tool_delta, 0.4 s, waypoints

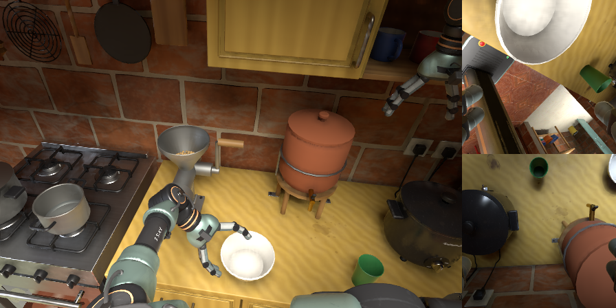R 479 335 605, 0 100 0, -99 0 14, 126, tips 0 -75 146, 12 74 147, -12 74 147. L 23 686 423, 67 74 -10, 66 -53 53, 107, tips 0 63 146, 12 -61 147, -12 -61 147. Camera 874, 2 63 78, 100 -3 0

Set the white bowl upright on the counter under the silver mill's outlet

R500500500500500500500 L523464528492510486475t500490500i500518500m500518500
